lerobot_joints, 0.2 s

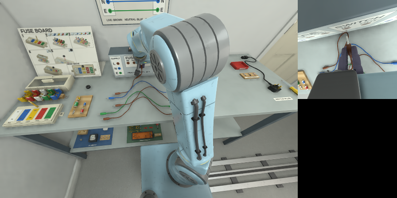R joints -51 18 -36 99 -10 49 4, 558 180 969, 42 0 -91, 0 -100 0, 10. Torso joints 349. Camera 15 178 1330, 62 -5 -78, -9 -100 0
{"j1.pos": -51.2, "j2.pos": 17.7, "j3.pos": -35.6, "j4.pos": 99.4, "j5.pos": -9.6, "j6.pos": 49.0, "j7.pos": 4.3, "grip.pos": 13, "t1.pos": 349.2}

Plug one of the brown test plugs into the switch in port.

{"j1.pos": -48.3, "j2.pos": 19.3, "j3.pos": -34.2, "j4.pos": 96.5, "j5.pos": -8.1, "j6.pos": 52.0, "j7.pos": 0.4, "grip.pos": 0, "t1.pos": 349.2}
